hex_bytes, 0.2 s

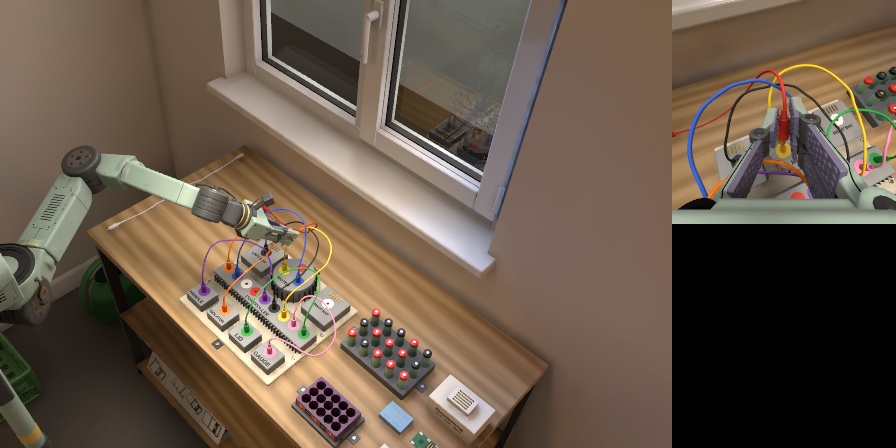R -71 1188 1121, 70 66 28, 37 0 -93, 12. Base. Camera 2170, 3 71 70, 100 -4 0

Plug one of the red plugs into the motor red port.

6978459F57DA86C828EB9800800800
